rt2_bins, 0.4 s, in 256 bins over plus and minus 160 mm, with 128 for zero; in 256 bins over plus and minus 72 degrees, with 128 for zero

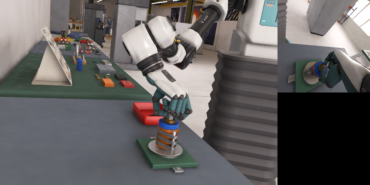R 512 -316 98, 0 1 -100, 23 97 2, 6, tips 18 32 105, 18 63 106, 6 43 71, -10 40 63, -21 40 57. Base. Camera 1173 -292 333, -95 -17 -25, -20 97 11

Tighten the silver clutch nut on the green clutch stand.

0 128 128 128 128 128 128 255 130 137 122 130 119 122 128 128 125 128 128 125 129 129 126 128 128 128
